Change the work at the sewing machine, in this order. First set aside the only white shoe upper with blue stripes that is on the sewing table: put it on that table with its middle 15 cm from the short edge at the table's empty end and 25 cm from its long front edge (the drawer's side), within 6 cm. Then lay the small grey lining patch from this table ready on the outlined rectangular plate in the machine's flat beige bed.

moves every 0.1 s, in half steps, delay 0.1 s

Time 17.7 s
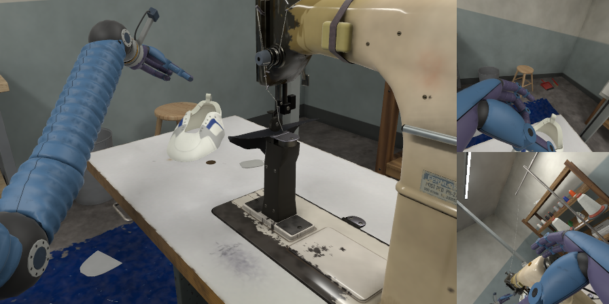C523 R562490280439488578579494561116t515473639i523611642m506611642r489611637e567586139 L468557510573557537545500411078t515520641i517394643m505461602r490462603e422583361

Lm501503491
Lm501501493r500500491
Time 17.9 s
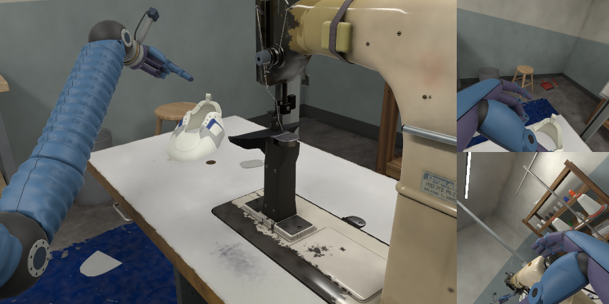C523 R562490280439488578579494561116t515473639i523611642m506611642r489611637e567586139 L468557510573557537545500411085t515527639i515389643m506465587r491469575e422583361

Lt500499501i500501500
L505496491501506502500t500496502i500504500m500500496
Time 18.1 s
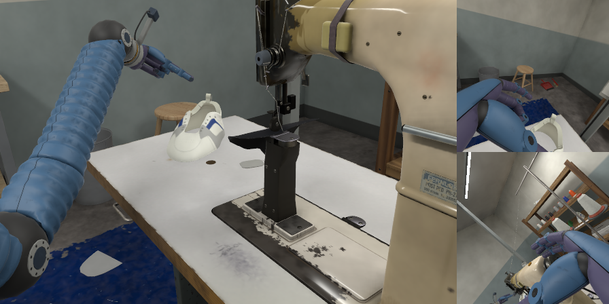C523 R562490280439488578579494561116t515473639i523611642m506611642r489611637e567586139 L468557510573557537545500411084t515527639i515389642m507466583r491469571e422583361

L513500484501514502500t500493503i500507500
L520506476502524504500t500490502i500509500
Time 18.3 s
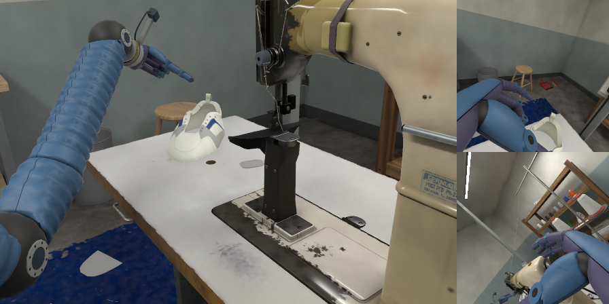C523 R562490280439488578579494561116t515473639i523611642m506611642r489611637e567586139 L469557509574558535543500410080t515524640i515392643m507466581r491469570e421583361

L529510470502530506500t500489501i500510500
L532512469501534506500t500492502i500511499
